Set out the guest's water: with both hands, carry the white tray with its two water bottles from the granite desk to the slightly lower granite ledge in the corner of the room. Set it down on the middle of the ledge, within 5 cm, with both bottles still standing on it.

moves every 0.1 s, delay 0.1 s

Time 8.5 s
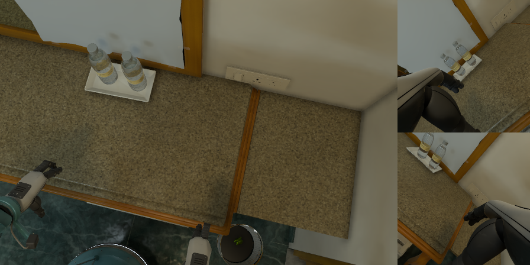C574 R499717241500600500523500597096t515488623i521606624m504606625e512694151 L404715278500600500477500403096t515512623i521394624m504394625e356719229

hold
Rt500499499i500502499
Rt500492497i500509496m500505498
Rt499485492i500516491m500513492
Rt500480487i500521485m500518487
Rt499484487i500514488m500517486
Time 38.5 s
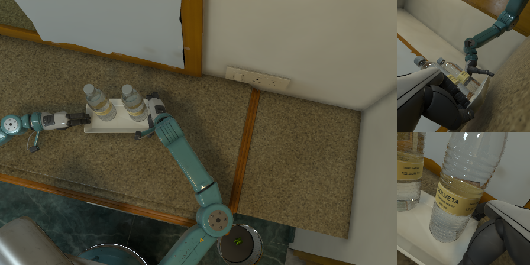C574 R460775347464593503497495600096t515477617i521615619m503612621e514747259 L406773342571567522431573500000t514464623i518450625m504449625e298759292

R540498469500501500500e528501464 L540498474500503500500
R540498469500501500500e525500462 L540498474500503500500
R540497469501501499500e522499461 L540498474500503500500
R540497468501502499500e520498460 L540498474501503500500
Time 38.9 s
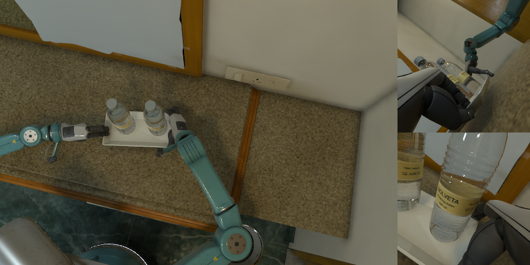C574 R477775334463593504500496600096t515477617i520615619m503612622e526748244 L423773331572567519431573502000t514464623i518450625m504449625e306756298

R540498468500502500500e517498461 L540499474
R541498469500501500500e514497461 L540499474500502500500
R541497468500501500500e512496459 L540497474500503500500
R540498468500502499500e509495460 L540498475500503500500
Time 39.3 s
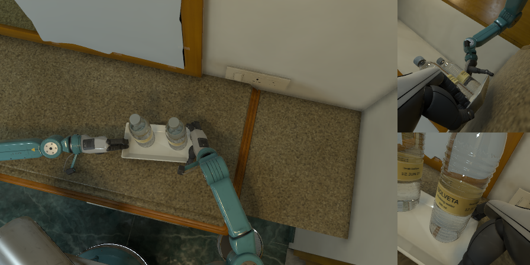C574 R494775321464593506504495600096t515477617i520615619m503612621e533747226 L440773320572567517432573505000t514464623i518450625m504449625e318750304

R540499469500502499500 L540499475500503500500
R540497469501501500500 L540498474501503500500
R541498468501501500500 L540499474501503500500t501479491m500500499
R541498469500502499500 L541499475500502500500
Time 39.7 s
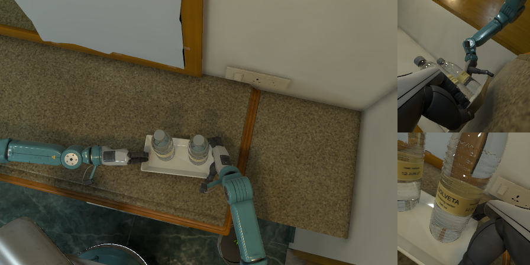C574 R511775308464593507508495600096t515477617i520615619m503612621e536745209 L457773309573567513432573508000t514464623i518450625m504449625e335746308

R540498468500502499500 L540499474500502500500
R540498468500501500500 L540498474500503500500
R539498469500501500500 L540499475501503500500e543497495
R539498470500501500500t498511503i500481506 L539499476501502499500e543497492
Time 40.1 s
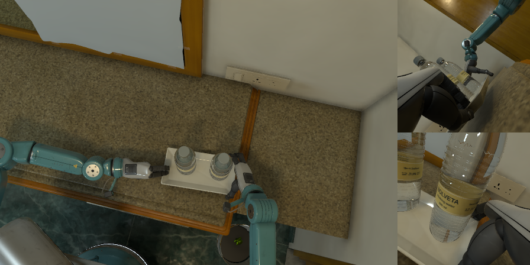C574 R529775295464593509512495599096t515477617i520615619m503612621e536742196 L475773298573567510432573511000t514463623i518450625m504448624e353744308

R537499470500501499500 L537499476500502499500e541498490
R536499471501502499500 L536498476500502500500e538502488
R534500472 L535499478500503500500e535508486
R533499474500501500500 L534499479e533512485
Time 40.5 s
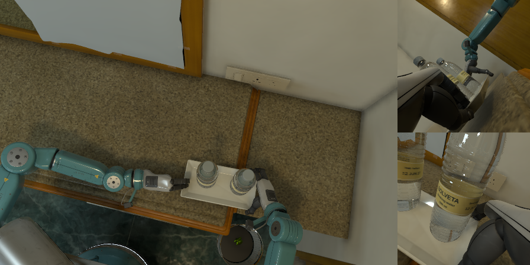C574 R545775282465593510516495599096t516479617i520615619m503612621e534739187 L491774288574567508433573513000t514463623i518449625m504448624e370744304

R531499475500501500500 L531500480501502500500e531513484
R529501477500501499500 L529502481501502500500e529513483
R525502479500501499500 L526501483e525512483
R521503482t496509503 L522503485500501499500e522510484
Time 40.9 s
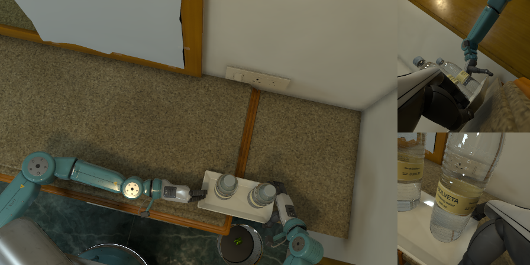C574 R558776272465593511519495598096t516479617i520615619m503612621e533738183 L505774279574567506433573516000t514463623i518449625m504448624e383749297

R517504486500500500500 L518504488500501499500e518507486
R513505489 L514505491500501500500e514506489
R507506493 L507506495
R502506497500499499500 L502507498
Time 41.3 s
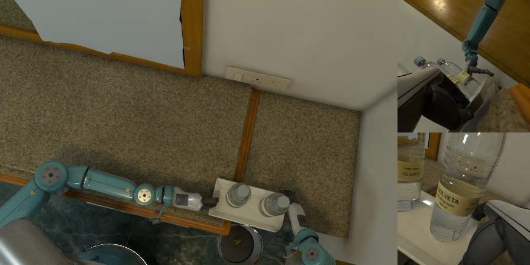C574 R566778266465593512521495598096t515478617i520615619m503612621e533738183 L513777274574567504434573516000t514463623i518449625m504448624e391753291

R499503499 L500504500
R499500499
Lt501481491i501515493m500502500
hold
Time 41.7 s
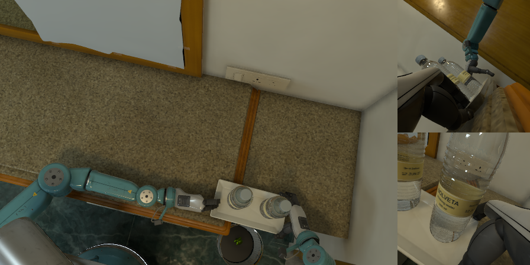C574 R567780265465593512521495598096t515478617i520615619m503612621e533739183 L514778273574567504434573516000t513462623i518449625m504447624e392755290

L500501500t500485494i501512495m500501500
L501501500t500495499i499504499
L501500499t500501500i498500500m500500499
L502499499t500501500i498499500m500499499
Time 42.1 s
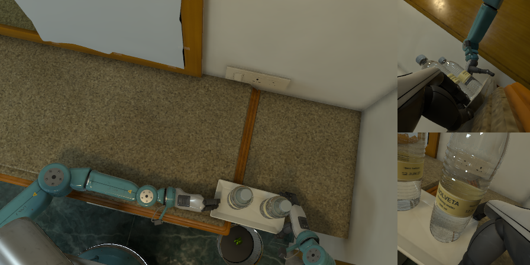C574 R567780265466593512521495598096t515478617i520615619m503612621e533739183 L514779273574567504434573516000t514463623i520449626m503447625e392756290

Rt497508502i501480506 L503498499t500501500i499498500m500497500
L503498499500501500500t500501500i499497500m500496500
R500499500 L500497499t500505500i500492500m500492501
R503501499501499501500 L492495501t500509500i501487500m500490500
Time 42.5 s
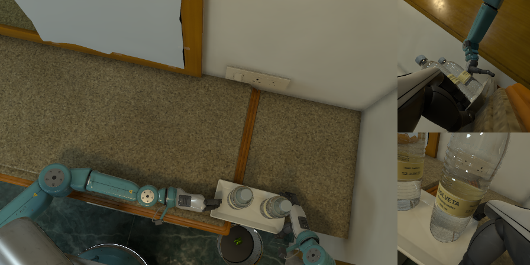C574 R567780265466593512521495598096t515478617i520615619m503612621e533739183 L514778273574567504434573516006t514467623i518447626m503445624e393755290

R507503499 L481490505t501509501i502490500m500492501
R510505498501499502500 L472484510t501505501i502494500
R511506498501499502500 L467479513t501499501i502498500
R511506498501500502500 L465476516t501496500
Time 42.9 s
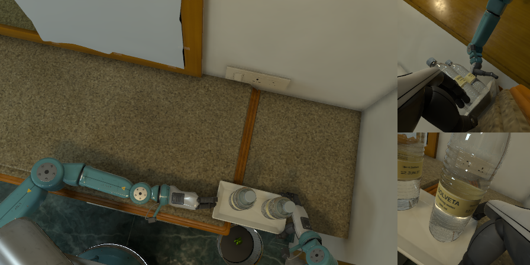C574 R569782265463592512520495598096t515478617i522615619m504612621e534740185 L508774276574567504434573517026t514476624i520435625m503435625e386751295

R509505499501500502500 L466475517m501500500
R509506499501500502500 L468476517
R509506499t499508503i498480506m501492502 L472478515
R508505499501500500500 L479484511
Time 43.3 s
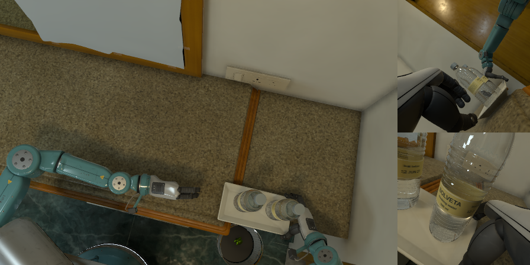C574 R573786264460591513520495598096t514478617i522615619m505612621e535742190 L494764283574567504434573517023t515472624i521434625m504434625e372741303

R507505499501500500500 L486489507
R508504498 L493495503
R508503498499500498500
R508503499499500497500
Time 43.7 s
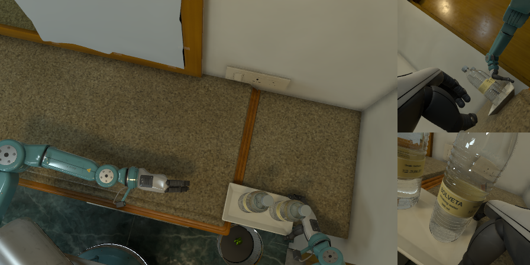C574 R577788264459590514521494598096t515477617i521614619m505611622e535743194 L487759286574567504434573517023t515472624i521434625m504434625e366737306

R509502499499500496500 L501500500
R510502499499500496500
R510502499499500497500t499509503m500494501
R510502499499500497500 L500500500
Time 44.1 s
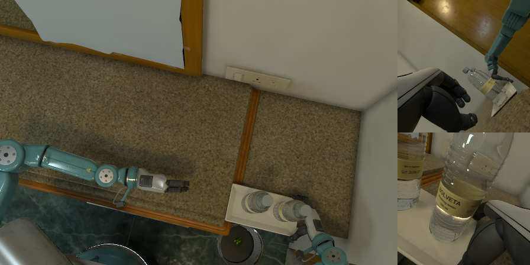C574 R580788263463592513520494598096t516477617i522614619m505611622e536744196 L487759286574567504434573517023t515472624i521434625m504434625e366737306

R512502498499501497500
R513502498499502498500
R513502500499504499500
R513501503500509499500
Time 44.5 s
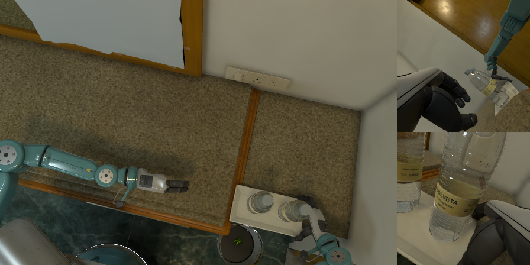C574 R585788263466593512520495598096t517477617i522614619m506611622e536745201 L487759286574567504434573517023t515472624i521434625m504434625e366737306

R512501505500514500500
R510501506500516500500
R509501508500517500500
R509501510500517499500
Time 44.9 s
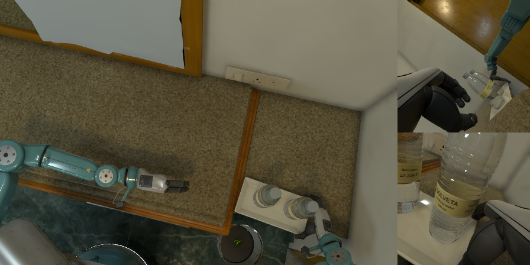C574 R589788264468593517535495594096t515477617i523614620m506611622e536744200 L487759286574567504434573517023t515472624i521434625m504434625e366737306

R510501512500517499500
R510501513500517500500
R510501514501517500500t502509503m499493501
R510502517501517500500
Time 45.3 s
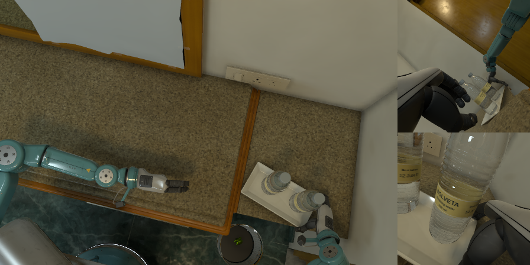C574 R593788269472593523555495584096t514477617i523614620m506611622e536743196 L487759286574567504434573517023t515472624i521434625m504434625e366737306

R511502519500517499500
R512502523500517499500
R513502525500517499500
R513501526500516500500t503509503i497480506m499494501
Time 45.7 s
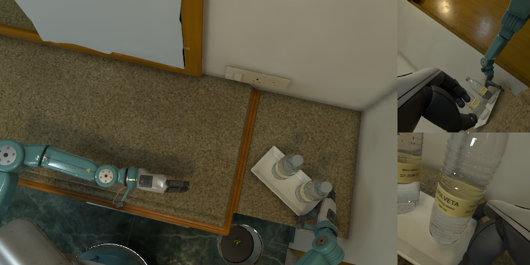C574 R597788276478593529572495569096t515477617i522614620m505611622e536744199 L487759286574567504434573517023t515472624i521434625m504434625e366737306

R512501525500514500500e501502525
R510502521500511499500e501500522
R508502516500509499500e500500518
R506502511500506500500e499500513
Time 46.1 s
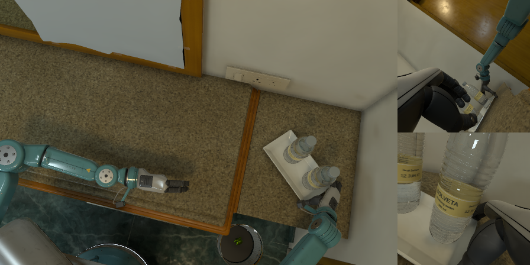C574 R602788286484593533583495555096t516477617i521614620m504611622e536745208 L487759286574567504434573517023t515472624i521434625m504434625e366737306

R503502507500504500500
R502502504
hold
hold
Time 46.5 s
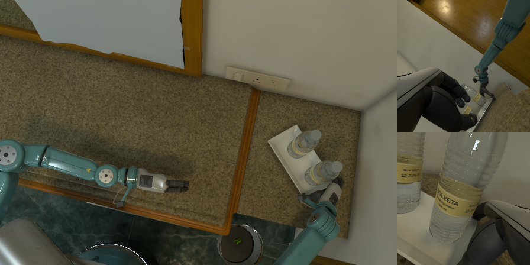C574 R603788289486593534586495551096t517477617i521614620m504611622e536745211 L487759286574567504434573517023t515472624i521434625m504434625e366737306

hold
hold
hold
L501501501
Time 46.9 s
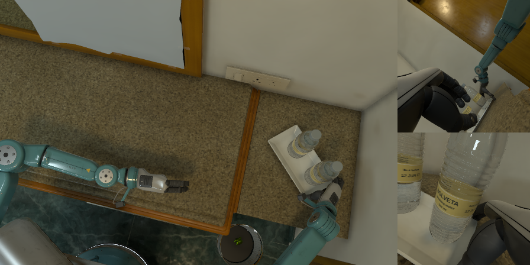C574 R603788289486593534586495551096t517477617i521614620m504611622e536745211 L487759286574567504434573517023t515472624i521434625m504434625e366737306

L501502501
hold
hold
hold
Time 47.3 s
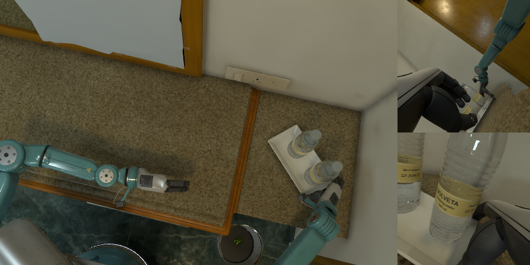C574 R603788289486593534586495551096t517477617i521614620m504611622e536745211 L487759286574567504434573517023t515472624i521434625m504434625e366737306

R501503502t502505502i499490503m500497500
Rt499500500i500500501m500500501 L500500501
Rt497499500i500501500m500501500
Rt501498499i500500499m500501499
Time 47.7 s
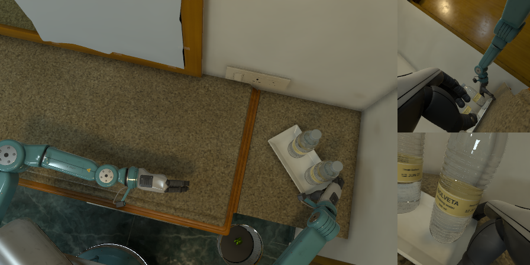C574 R603788289486593534586495551096t517477617i521616619m504612622e536745212 L487759286574567504434573517023t515472624i521434625m504434625e366737306

R500503501499501500500t503498498i500501498m500501498
Rt505497498i500502498m500502498
Rt500493494i499509493m500511492
Rt496490489i499511491m500512491
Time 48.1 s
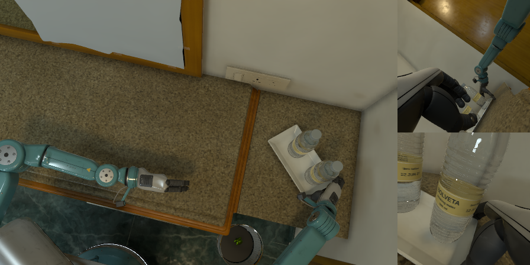C574 R604788289486593533586495550096t518473615i522617617m504614620e536745212 L487759286574567504434573517023t515472624i521434625m504434625e366737306

Rt495492490i500508493m500511492
Rt498498497
Rt500501501
Rt501502502
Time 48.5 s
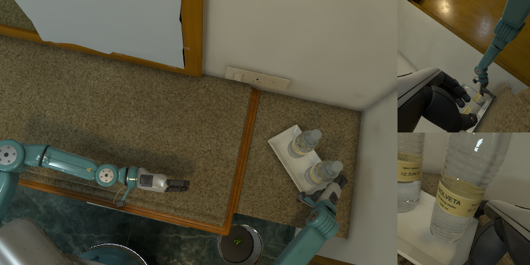C574 R604788289486593533586495550096t514464606i521628609m504628611e536745212 L487759286574567504434573517023t515472624i521434625m504434625e366737306

R501494499t501501502
R502484497499499500500
R503474493496500498500
R503469488490501495500
